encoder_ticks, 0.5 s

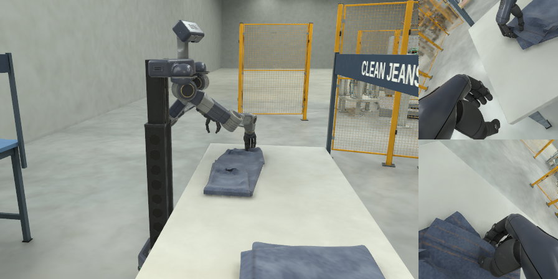R joints -31 57 -67 43 65 -51 -26, 375 278 17, 0 -11 -99, 0 99 -11, 18, tips 15 27 124, 21 61 126, 4 60 126, -13 55 122, -28 55 109. L joints -9 -40 87 109 75 -86 -63, 128 467 87, 0 -1 -100, -100 0 0, 37, tips 15 -21 124, 21 -73 126, 4 -73 126, -12 -73 122, -28 -75 109. Torso joints 625. Base. Camera 443 -1831 616, -14 96 -25, 99 15 0
1699,2699,1285,2533,2786,1465,1755,18,15,27,124,21,61,126,4,60,126,-13,55,122,-28,55,109,1943,1588,3034,3284,2900,1071,1329,37,15,-21,124,21,-73,126,4,-73,126,-12,-73,122,-28,-75,109,625,0,0,2048

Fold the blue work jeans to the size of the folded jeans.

1705,2693,1280,2538,2779,1461,1759,0,15,31,124,21,50,125,4,49,125,-13,47,122,-28,49,109,1942,1588,3034,3284,2900,1071,1330,37,15,-20,124,21,-73,125,4,-73,126,-12,-73,122,-28,-75,109,625,0,0,2048
